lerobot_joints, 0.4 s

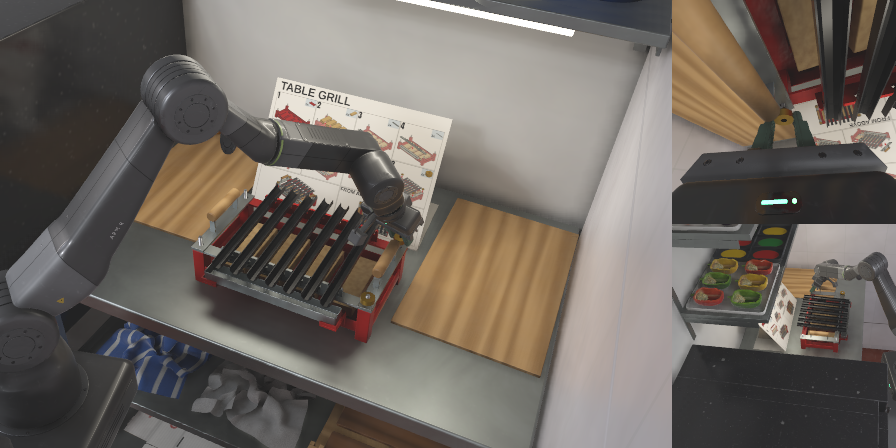R joints 51 50 61 16 41 150, 492 -574 125, 43 -25 -86, 50 86 0, 26. Torso joints 470. Base. Camera -566 -554 982, 78 8 -62, 15 -99 6
{"j1.pos": 51.2, "j2.pos": 50.5, "j3.pos": 60.7, "j4.pos": 15.8, "j5.pos": 41.4, "j6.pos": 149.6, "grip.pos": 24, "t1.pos": 470.1, "forward.pos": 0.0, "left.pos": 0.0, "turn_left.pos": 0.0}

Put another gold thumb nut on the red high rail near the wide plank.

{"j1.pos": 51.3, "j2.pos": 51.1, "j3.pos": 61.1, "j4.pos": 16.1, "j5.pos": 40.4, "j6.pos": 149.1, "grip.pos": 0, "t1.pos": 470.2, "forward.pos": 0.0, "left.pos": -0.1, "turn_left.pos": 0.0}
